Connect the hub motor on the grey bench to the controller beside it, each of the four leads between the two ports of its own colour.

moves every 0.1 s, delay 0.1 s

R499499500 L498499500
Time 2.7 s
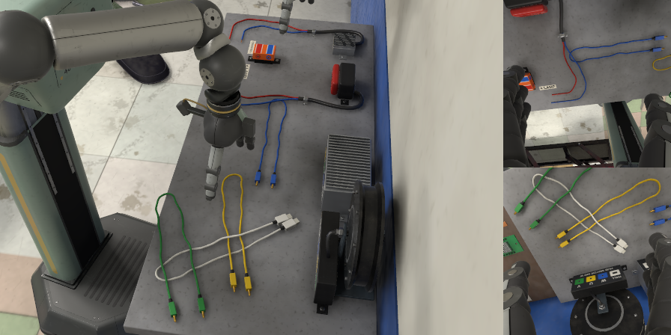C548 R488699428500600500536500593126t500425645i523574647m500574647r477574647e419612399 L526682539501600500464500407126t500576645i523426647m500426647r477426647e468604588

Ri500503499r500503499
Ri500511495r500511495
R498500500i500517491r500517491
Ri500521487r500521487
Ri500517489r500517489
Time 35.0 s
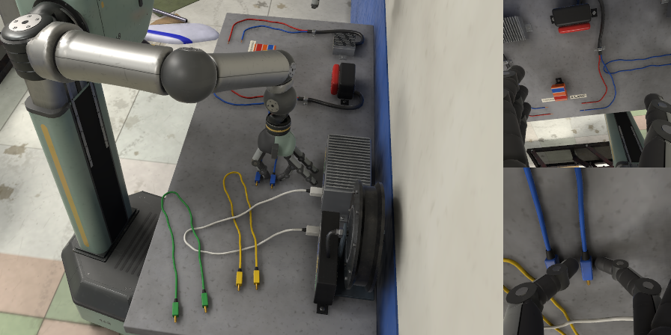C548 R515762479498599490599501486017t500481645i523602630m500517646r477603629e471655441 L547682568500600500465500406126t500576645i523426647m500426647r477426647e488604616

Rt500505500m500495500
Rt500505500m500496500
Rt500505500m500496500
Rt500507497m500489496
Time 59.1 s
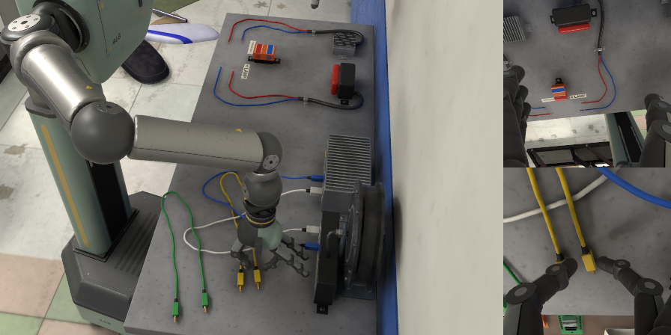C548 R505758408498599490600501493020t500480645i523602629m500518646r477603629e440655404 L547682567500600500465500406126t500576645i523426647m500426647r477426647e488604616

R499511499
R499506500
R498503501
hold
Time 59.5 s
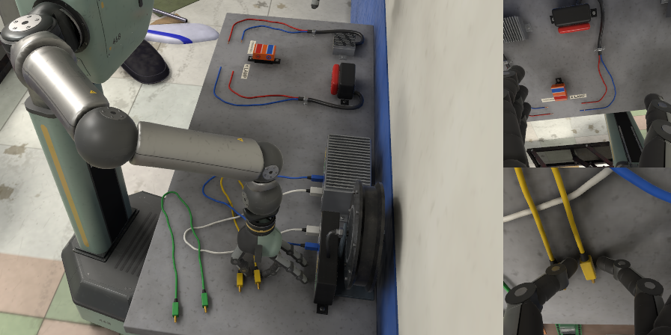C548 R505762407498599490600501493020t500480645i523602629m500518646r477603629e440657404 L547682567500600500465500406126t500576645i523426647m500426647r477426647e488604616

Rt500499500
hold
Rt500501500
Rt500504500m500496500
hold
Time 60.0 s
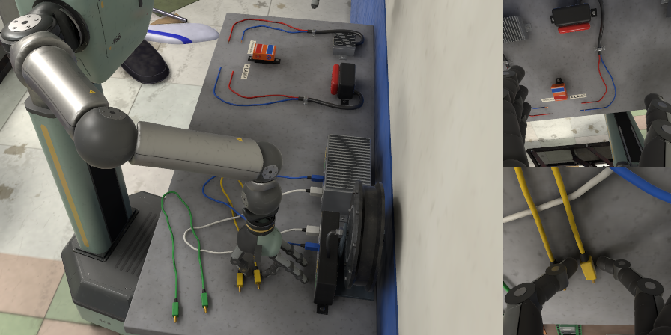C548 R504762408498599490600501493020t500480645i523602629m500518646r477603629e440658404 L547682567500600500465500406126t500576645i523426647m500426647r477426647e488604616

Rt500505500
Rt500505500m500496500
hold
Rt500505500m500496501
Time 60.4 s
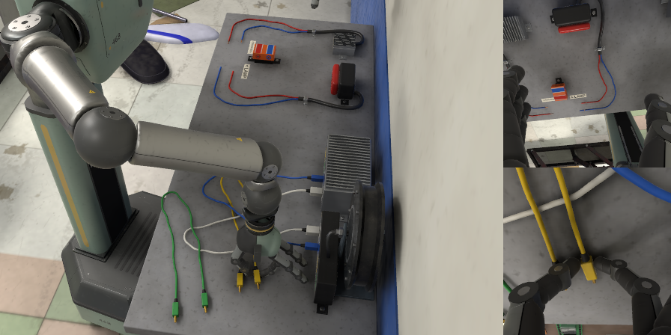C548 R504762408498599490600501493013t500484645i523602629m500515646r477603629e440658404 L547682568500600500465500406126t500576645i523426647m500426647r477426647e488604616

R500501500t500501500m500499500
Rt500516492i500498502m500477488r500498502
Rt500531481i500496504m500458469r500496504
Rt500539471i500494505m500449453r500494505
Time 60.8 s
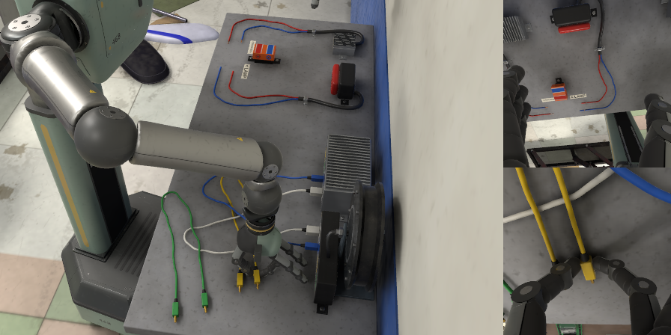C548 R504762408498599490600501493009t500485645i523602629m500512646r477602629e440658404 L547682568500600500465500406126t500576645i523426647m500426647r477426647e488604616

Rt500538473i500494505r500494505
Ri500494505r500494505
Rt500536475i500494505r500494505
Ri500493505r500493505
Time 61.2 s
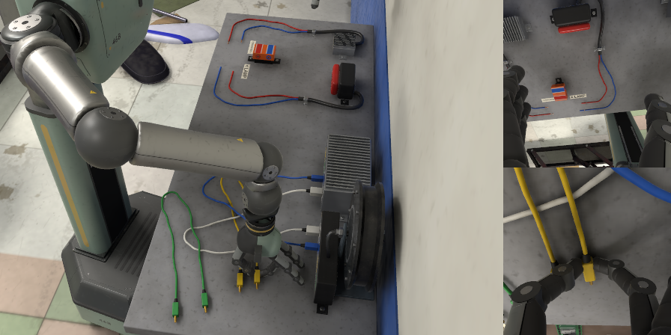C548 R504762408498599490600501493005t500488643i523596635m500511645r477596635e440658404 L547682567500600500465500406126t500576645i523426647m500426647r477426647e488604616

hold
hold
Ri500514489r500514489
hold
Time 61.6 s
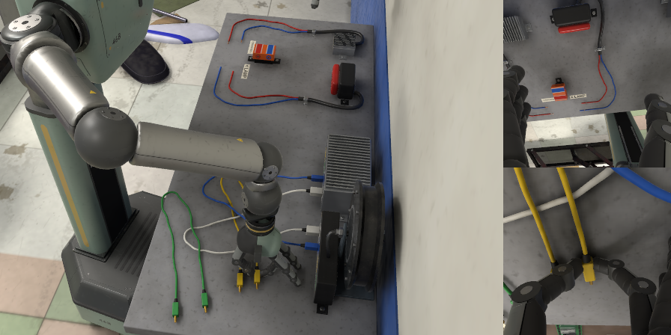C548 R504762408498599490600501493005t500488643i523589640m500511645r477589640e440658404 L547682567500600500465500406126t500576645i523426647m500426647r477426647e488604616

hold
hold
hold
hold
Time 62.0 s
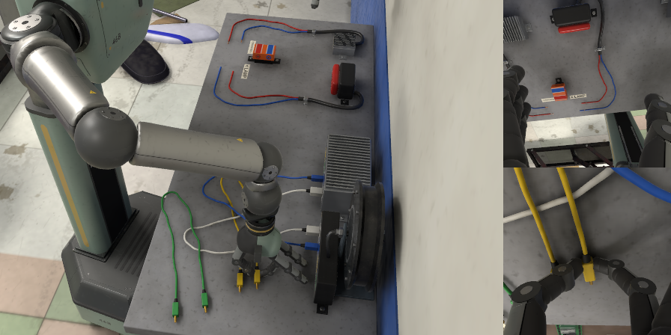C548 R504762408498599490600501493005t500488643i523603629m500511645r477603628e440658404 L547682567500600500465500406126t500576645i523426647m500426647r477426647e488604616

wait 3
R496495501
R493488502500498500500
R488478503500492499500
R483470503500484499500e480480491
R481466504500476499500
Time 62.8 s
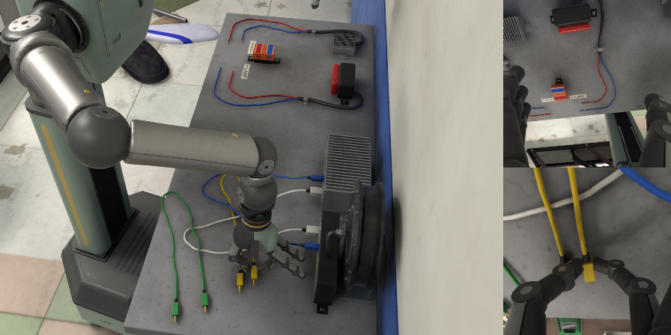C548 R502758408499599490600501499005t500488643i523603629m500511645r477603628e436655402 L547682567500600500465500406126t500576645i523426647m500426647r477426647e488604616

R483466505501471499500
R490467506501468499500
R499471506501468499500
R513482507501468499500e504487505
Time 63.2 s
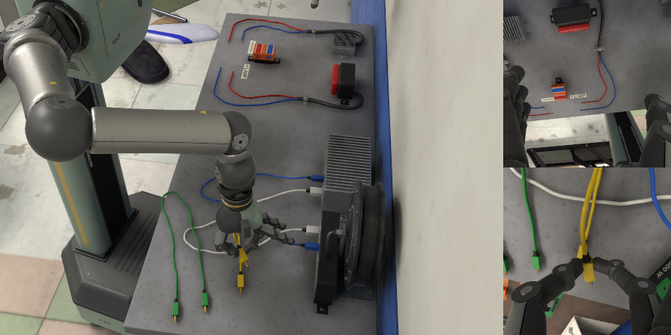C548 R495742410506599491589498545005t500488643i523603628m500511645r477603628e424645397 L547682567500600500465500406126t500576645i523426647m500426647r477426647e488604616

R524495506501468500500e517493509
R529505503501468500500e522500510
R529512501501468499500e523505510
R529517498501468499500
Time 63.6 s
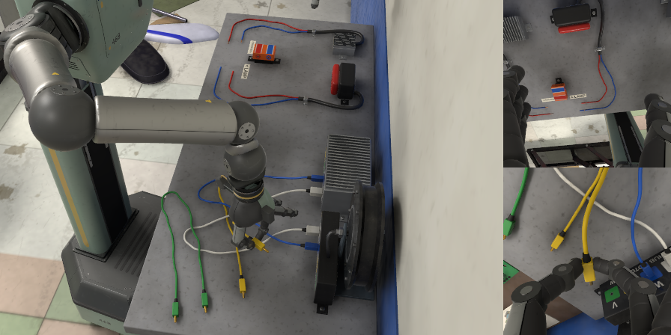C548 R504740412509599496563497577005t500488643i523603628m500511645r477603628e429643400 L547682567500600500465500406126t500576645i523426647m500426647r477426647e488604616

R529520496502468499500e526516511
R528522495502473499500e527521512
R526522496501480499500
R519516497500489499500
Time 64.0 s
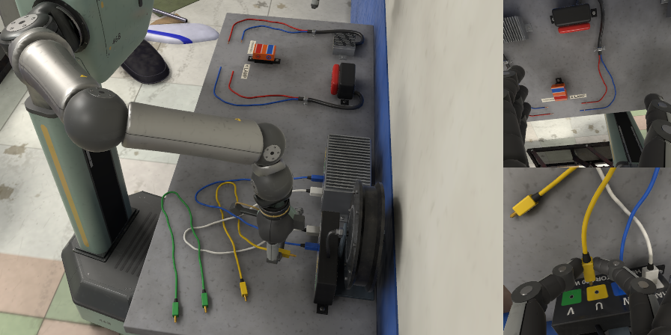C548 R517749411510599503523495597005t500488643i523603628m500511645r477603628e440649405 L547682567501600500465500406126t500576645i523426647m500426647r477426647e488604616

R512510499
R504504500
R500500500
hold
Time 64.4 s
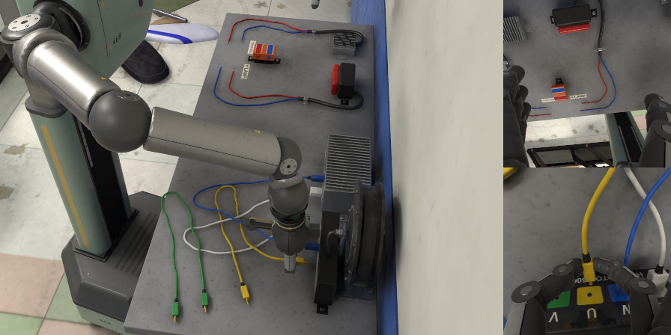C548 R524754410511599504514494599005t500488643i523603628m500511645r477603628e446653409 L547682567500600500465500406126t500576645i523426647m500426647r477426647e488604616

hold
hold
R501499500499501497500
R503498499499503494500
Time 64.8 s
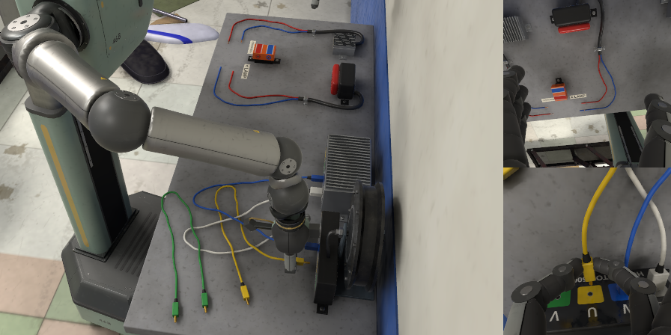C548 R524754410511599504514495599005t500488643i523603628m500511645r477603628e446653409 L547682567500600500465500406126t500576645i523426647m500426647r477426647e488604616

R503498499499504494500
R503498499500503496500
R504499499500501498500
R505499499
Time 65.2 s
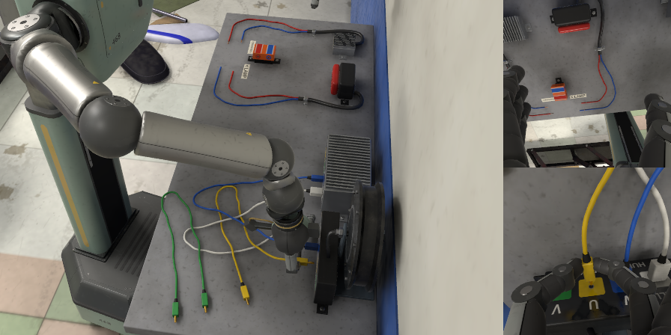C548 R526753409519598502518494598005t500488643i523603628m500511645r477603628e443653406 L547682567500600500465500406126t500576645i523426647m500426647r477426647e488604616

R505499500500499500500
R505499500500497500500
R505499500500496500500
R505499500500497500500
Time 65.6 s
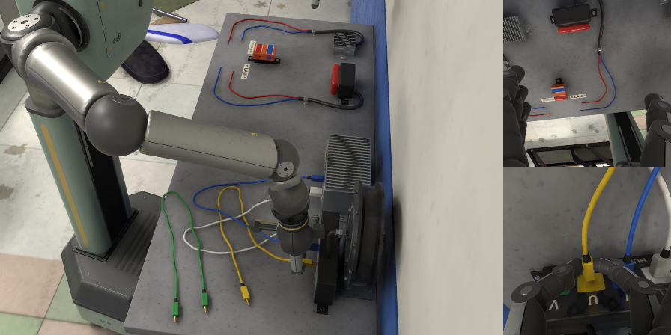C548 R528754409518598503515494599005t500488643i523603628m500511645r477603628e445654407 L547682567500600500465500406126t500576645i523426647m500426647r477426647e488604616

R506498500500497499500
R506498501
R508497501
R510497500
